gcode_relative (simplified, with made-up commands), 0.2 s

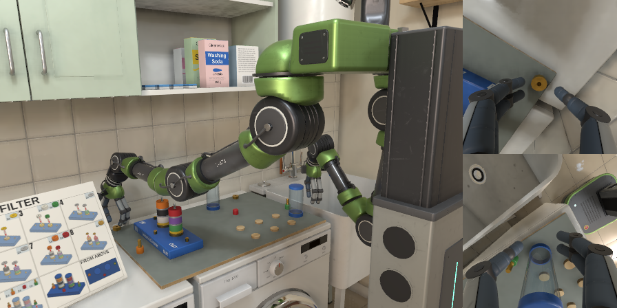R 444 -295 85, 1 0 -100, -87 49 -1, 52, tips 0 -35 145, 12 34 147, -12 34 146. L 809 374 54, 0 0 -100, 90 44 0, 46, tips 0 32 146, 12 -31 147, -12 -31 147. Base. Camera -416 737 546, 79 -58 -21, -60 -80 -3

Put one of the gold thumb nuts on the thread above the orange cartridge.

T1 G91 G1 X0.0 Y0.0 Z0.0 A0.0 B0.0 C0.0 S53.1
T2 G91 G1 X0.0 Y-0.8 Z-10.6 A0.0 B0.0 C0.0 S37.7
T2 M100 (thumb) 0.0 -4.0 0.1
T2 M100 (index) 0.0 2.3 0.1
T2 M100 (middle) 0.0 3.7 0.1
